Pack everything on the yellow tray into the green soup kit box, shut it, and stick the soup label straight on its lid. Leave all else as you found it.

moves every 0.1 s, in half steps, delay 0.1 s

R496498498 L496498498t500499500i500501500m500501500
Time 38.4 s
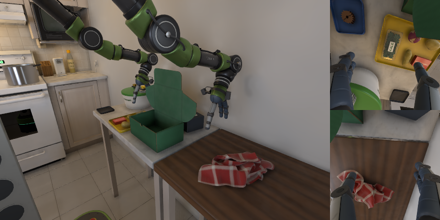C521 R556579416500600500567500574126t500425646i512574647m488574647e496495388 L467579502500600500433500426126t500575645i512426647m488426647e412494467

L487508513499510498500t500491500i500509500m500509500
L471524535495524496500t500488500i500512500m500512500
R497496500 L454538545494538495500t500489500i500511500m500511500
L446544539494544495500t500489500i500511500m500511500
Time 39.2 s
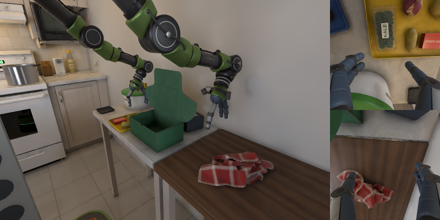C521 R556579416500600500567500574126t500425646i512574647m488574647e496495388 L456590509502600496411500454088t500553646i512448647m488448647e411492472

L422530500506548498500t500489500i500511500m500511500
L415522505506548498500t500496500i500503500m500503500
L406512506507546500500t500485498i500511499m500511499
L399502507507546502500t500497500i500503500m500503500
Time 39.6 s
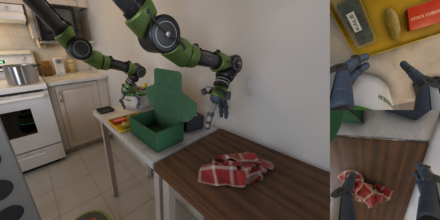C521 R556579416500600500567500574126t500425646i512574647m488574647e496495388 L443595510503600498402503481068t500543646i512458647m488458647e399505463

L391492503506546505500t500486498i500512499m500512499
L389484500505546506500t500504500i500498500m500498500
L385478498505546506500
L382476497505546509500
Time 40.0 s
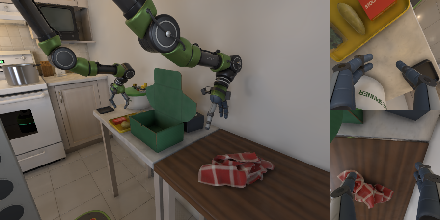C521 R555579416500600500567500574126t500425646i512574647m488574647e496495388 L425594510501600500400501508053t500535645i512465646m488465646e383515453

L381474496505546509500
L381474496503546510500i500499500m500499500
L382474497503546510500
L382474497503546510500
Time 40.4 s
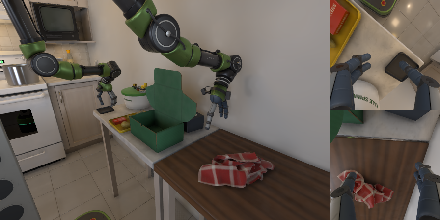C521 R555579416500600500567500574126t500425646i512574647m488574647e496495388 L405590510496600503406496535062t500540645i512461646m488461646e368520440

L405478498502536509500
L442486497
hold
hold
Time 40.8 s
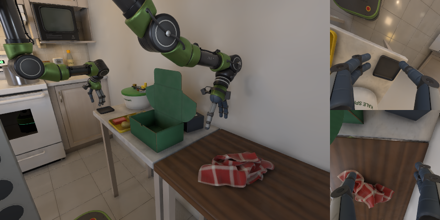C521 R555579416500600500567500574126t500425646i512574647m488574647e496495388 L390586510493600504415492552062t500540645i512461646m488461646e358521429

hold
hold
B500500499
B497498490
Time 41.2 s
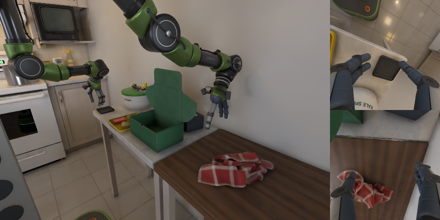C521 R556579416500600500567500574126t500425646i512574647m488574647e497495388 L390586510492600504415491552062t500540645i512461646m488461646e358521429

L499500498500502500500 B493495475
B489492458
B486489445
B483487436
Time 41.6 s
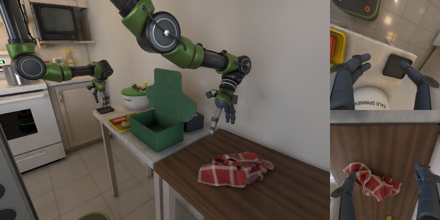C521 R557579398500600499574500568126t500425646i512574647m488574647e496495377 L401587506493600505420492560062t500540645i512461646m488461646e361521428

B481487431
B481487431
B482488436
L495500504 B485490445
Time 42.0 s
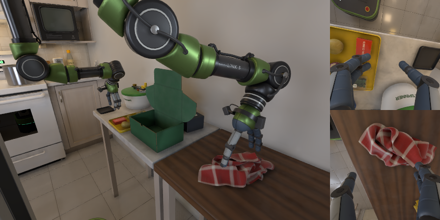C521 R557579352500600500586500552126t500425646i512574647m488574647e493495346 L425586489494600507434491575062t500540645i512461646m488461646e370521422

B489493458
B494496474
hold
hold
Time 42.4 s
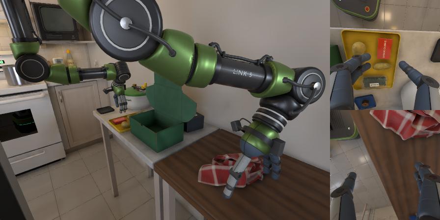C521 R552579329500600500591500542126t500425646i512574647m488574647e487495327 L436586480495600507443491581062t500540645i512461646m488461646e375521418

hold
hold
hold
L494532499t500498500i500502500m500502500
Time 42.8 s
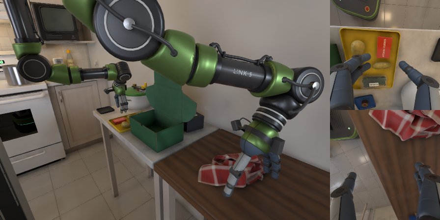C521 R552579330500600500591500542126t500425646i512574647m488574647e487495327 L436587481495600507443491581062t500540645i512461646m488461646e375521418

L495564504t500497500
R498498501 L495578506t500494500i500505500m500505500
L498568507t500498500i500501500m500501500
L497556502t500501500
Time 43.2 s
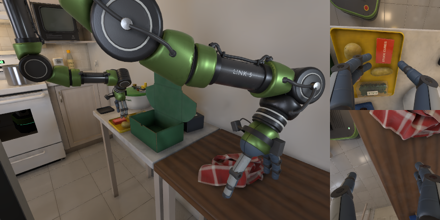C521 R552579330500600500591500542126t500425646i512574647m488574647e487495327 L435596481495600507443491581056t500536645i512463646m488463646e377521419

L497548500
L497530500
L497514500
hold
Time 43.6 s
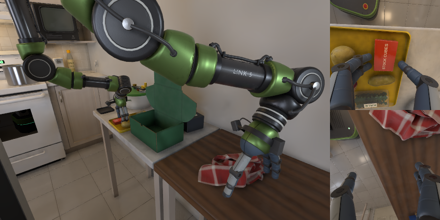C521 R552579330500600500591500542126t500425646i512574647m488574647e487495327 L435604481495600507443491581058t500538645i512463646m488463646e379521420

Lt500496500i500504500m500504500
Lt500495500i500505500m500505500
hold
Lt500495500i500505500m500505500
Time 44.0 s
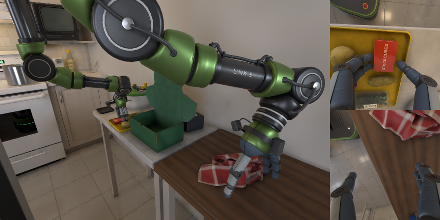C521 R552579330500600500591500542126t500425646i512574647m488574647e487495327 L435604481495600507442491581052t500535645i512466646m488466646e379521420

Lt500496500i500505500m500505500
Lt500496500i500505500m500505500
Lt500496500i500505500m500505500
Lt500501500i500501500m500501500
Lt500497500i500502500m500502500
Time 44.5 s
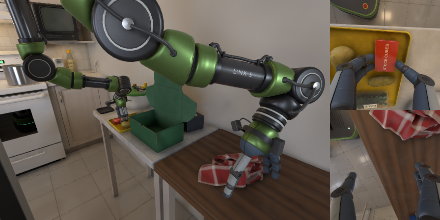C521 R552579330500600500591500542126t500425646i512574647m488574647e487495327 L435604481495600507443491581043t500531645i512471647m488471647e379521420

Lt500494499i500504499m500504499
Lt500490498i500506499m500506499
hold
Lt500491498i500508498m500508498
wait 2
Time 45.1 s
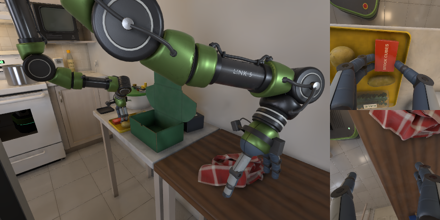C521 R552579330500600500591500542126t500425646i512574647m488574647e487495327 L435604481495600507443491581040t500529645i512471647m488471647e379521420

hold
hold
L497498500
hold
hold
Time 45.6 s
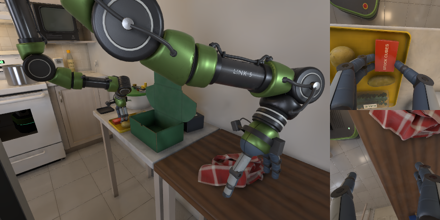C521 R552579330500600500591500542126t500425646i512574647m488574647e487495327 L435604481495600507443491581040t500529645i512472646m488472646e379521420

L497460500
L502424496500504500500
L518404484499516498500
L534410466499528498500
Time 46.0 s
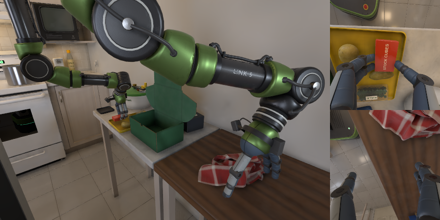C521 R552579330500600500591500542126t500425646i512574647m488574647e487495327 L436596481495600507444491582040t500529645i512472646m488472646e377521419

L549426452497538500500
L557438446497544500500
L561448445497548500500
L563452444497548500500
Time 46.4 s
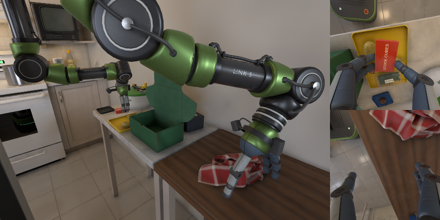C521 R552579330500600500591500542126t500425646i512574647m488574647e487495327 L444584473497600507463492593040t500529645i512472646m488472646e374521418

L562454442497548500500
L563458441499548498500
L564466438499548498500
L567474436499548498500
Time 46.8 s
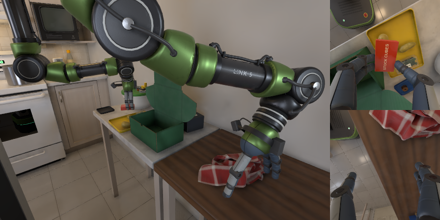C521 R552579330500600500591500542126t500425646i512574647m488574647e487495327 L455576463499600507491493599040t500529645i512472646m488472646e374521418

L568482435499548498500
L570490434499548498500
L570498434499548498500
L569506432499546498500
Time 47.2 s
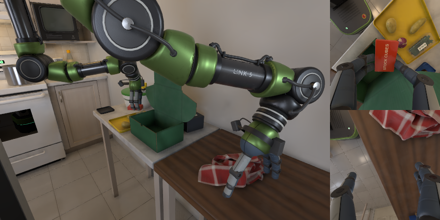C521 R552579330500600500591500542126t500425646i512574647m488574647e487495327 L468574452501600507520493598040t500529645i512472646m488472646e377521419

L569512432499546498500
L569520432500548500500
L566528432502548499500
L563536431500548497500
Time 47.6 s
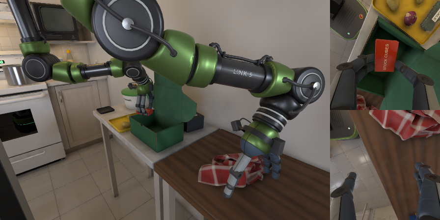C521 R552579330500600500591500542126t500425646i512574647m488574647e487495327 L480576440502600506546493588040t500529645i512472646m488472646e383520419

L562546432500548497500
L561556435500546497500
L559572445500542497500
L551582455500536497500
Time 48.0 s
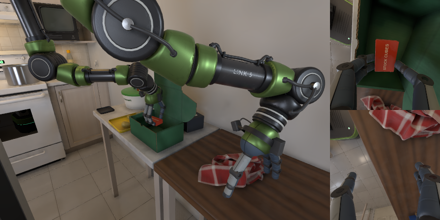C521 R552579330500600500591500542126t500425646i512574647m488574647e487495327 L491585429505600506569492572040t500529645i512472646m488472646e389520418

L534582472499524498500
L516574488
L502562499499504498500
L497548502
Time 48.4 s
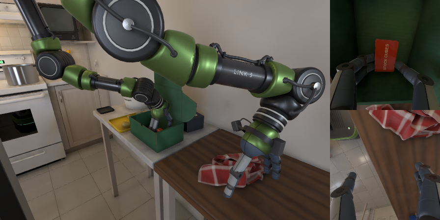C521 R552579330500600500591500542126t500425646i512574647m488574647e487495327 L498599424506600505578492562040t500529645i512472646m488472646e397518417

L496528501
hold
hold
hold
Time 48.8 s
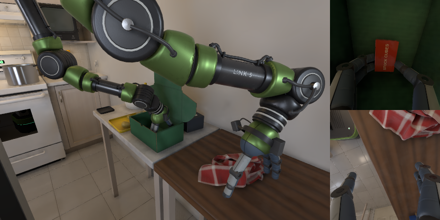C521 R552579330500600500591500542126t500425646i512574647m488574647e487495327 L497604424507600505578492562040t500529645i512472646m488472646e399518417

Lt500494499i500505499m500505499
Lt500498500i500502500m500502500
Lt500501500i500499500m500499500
Lt500502500i500498500m500498500
Lt500503500i500497500m500497500
Lt500504500i500496500m500496500
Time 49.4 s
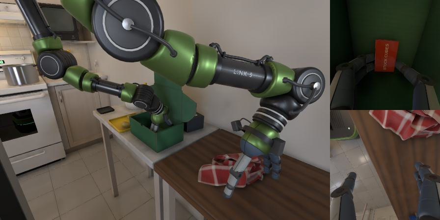C521 R552579330500600500591500542126t500425646i512574647m488574647e487495327 L497604424507600505578492562043t500531645i512470647m488470647e399518417

L498500501t500506500i500494500m500494500
hold
Lt500503500
hold
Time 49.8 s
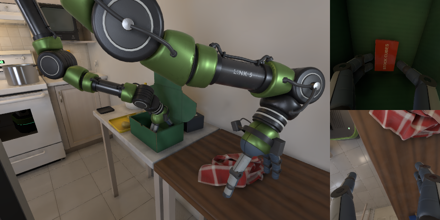C521 R552579330500600500591500542126t500425646i512574647m488574647e487495327 L497604424507600505578492562054t500536645i512465647m488465647e399518417

L496492501
L494456502
L489416506
L473392521500498500500
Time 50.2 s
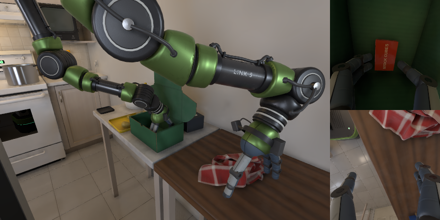C521 R552579330500600500591500542126t500425646i512574647m488574647e487495327 L497602424507600505578492562056t500537645i512464647m488464647e398518417

L450392536500494500500
L435406557500492500500t500496500i500503500m500503500
L428422573500492500500t500498500i500502500m500502500
L423442587501492502500t500497500i500503500m500503500
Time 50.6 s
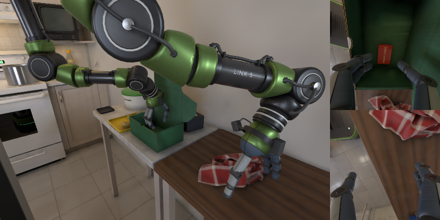C521 R552579330500600500591500542126t500425646i512574647m488574647e487495327 L491584429507600505577491564055t500537645i512464647m488464647e387520418

L419460595501490502500t500499500i500501500m500501500
L418472601501488502500t500500501
L418482601502488499500t500501500
L417490602502488499500
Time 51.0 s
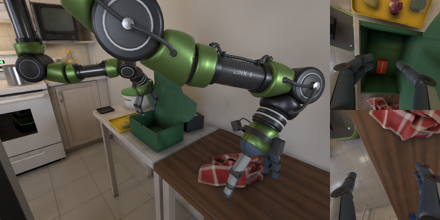C521 R552579330500600500591500542126t500425646i512574647m488574647e487495327 L478576445506600506573492568051t500534646i512466647m488466647e376521419

L417498602502490499500
L420510602502488499500
L424522601503488498500
L427534602504488499500
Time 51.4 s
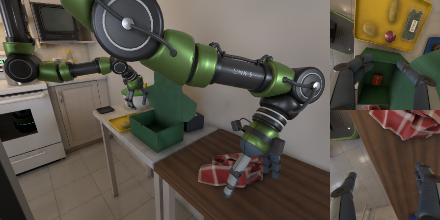C521 R552579330500600500591500542126t500425646i512574647m488574647e487495327 L464575462507600506568491573052t500535645i512466647m488466647e367520415

L430542602504488499500
L432546602504488499500
L438546596503490498500
L454532568503492498500
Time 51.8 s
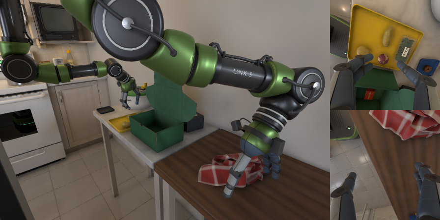C521 R552579330500600500591500542126t500425646i512574647m488574647e487495327 L452582480507599508563489577052t500535645i512466647m488466647e367520412

hold
L490504510
hold
hold
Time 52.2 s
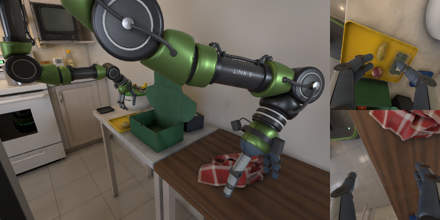C521 R552579330500600500591500542126t500425646i512574647m488574647e487495327 L447586489508599509560488579052t500535645i512466647m488466647e368520412

hold
L498526501t500498500i500501500m500501500
L498550501t500495499i500504499m500504499
L497564500501500502500t500499500i500501500m500501500
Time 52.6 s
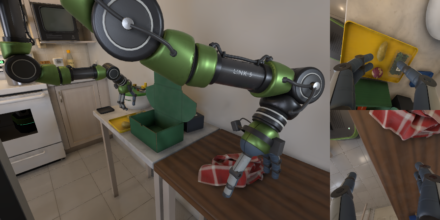C521 R552579330500600500591500542126t500425646i512574647m488574647e487495327 L447587489508599510560488579052t500535645i512466647m488466647e368520412

L497562500t500496499i500504499m500504499
L497552500t500499500i500501500m500501500
L497542500t500495500i500504500m500504500
L497536500t500501501i500499501m500499501
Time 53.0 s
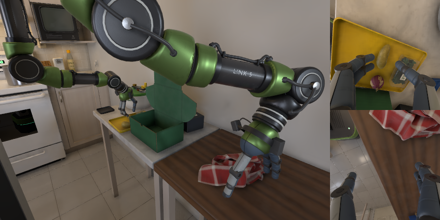C521 R552579330500600500591500542126t500425646i512574647m488574647e487495327 L447598489507599510560488579045t500531645i512469646m488470646e370520414

L497532500
L498522501
hold
L499502498
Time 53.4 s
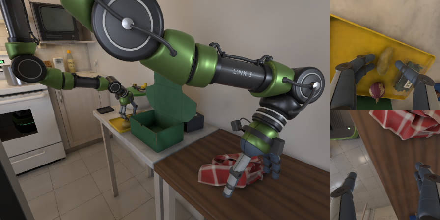C521 R552579330500600500591500542126t500425646i512574647m488574647e487495327 L447604489507599510560488579045t500532646i512469647m488469647e372520415

Lt500495500i500505500m500505500
Li500506500
Lt500494500m500505500
Lt500494500i500506500m500506500
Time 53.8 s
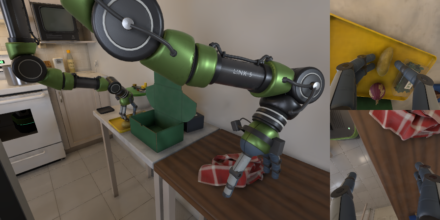C521 R552579330500600500591500542126t500425646i512574647m488574647e487495327 L447604489507599510560488579040t500529646i512472647m488472647e372520415

Lt500494500i500506500m500506500
Lt500494500i500506500m500506500
Lt500494500i500506500m500506500
Lt500499500i500506500m500501500
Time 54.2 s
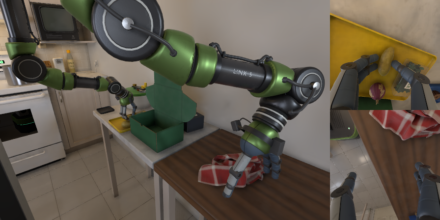C521 R552579330500600500591500542126t500425646i512574647m488574647e487495327 L447604489507599510560488579027t500522646i512478647m488478647e372520415

Li500506500
Lt500498499i500501499m500503499
Lt500493498i500502499m500505499
L498500501t500490497i500504498m500507498
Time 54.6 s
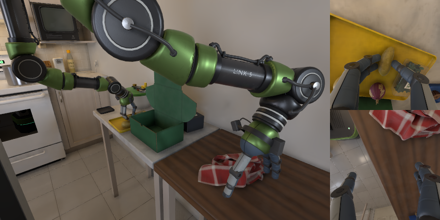C521 R552579330500600500591500542126t500425646i512574647m488574647e487495327 L447604488507599510560488579025t500522646i512483647m488478647e372520415

Lt500488496i500507497m500509497
Lt500490497
hold
Li500507498
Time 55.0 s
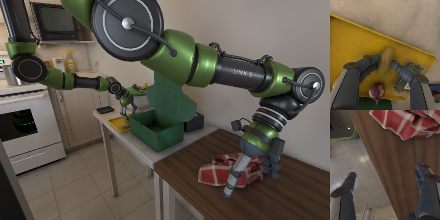C521 R552579330500600500591500542126t500425646i512574647m488574647e487495327 L447604489507599510560488579022t500520645i512482646m488479647e372520415

hold
hold
L499462498
L502426496
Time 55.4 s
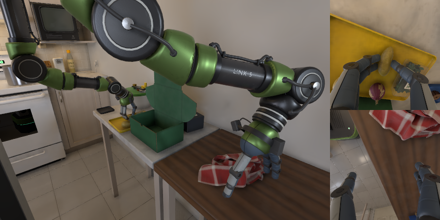C521 R552579330500600500591500542126t500425646i512574647m488574647e487495327 L447604489507599510560488579022t500520645i512482646m488479647e372520415

L516402478500506500500
L532402453500512500500
L548412431500516500500
L561420418502520499500
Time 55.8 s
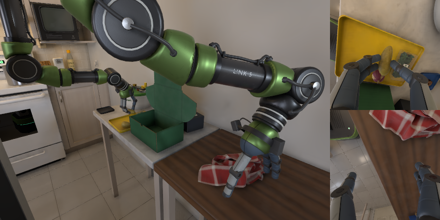C521 R552579330500600500591500542126t500425646i512574647m488574647e487495327 L449591485507599510562488577021t500519645i512483646m488479647e368520412

L566428412502520499500
L569436406502522499500
L571452402502522499500
L575470397502522499500
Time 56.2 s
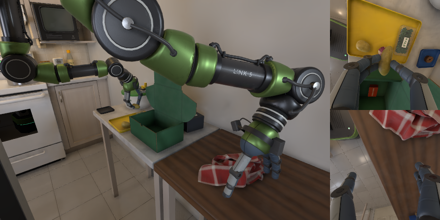C521 R552579330500600500591500542126t500425646i512574647m488574647e487495327 L460578471509599511571486569021t500519645i512483646m488479647e366520414

L576494396502522499500
L576516399502522499500
L568548415502522499500
L557578433502522499500
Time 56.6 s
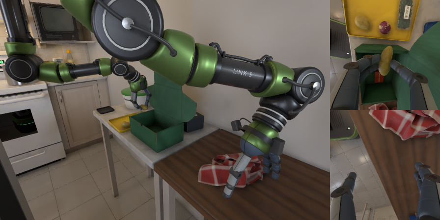C521 R552579330500600500591500542126t500425646i512574647m488574647e487495327 L474575453510599511579485559021t500519645i512483646m488479647e370520417

L544600459502520499500
L531606478500514497500
L517594492
L504578499499504498500
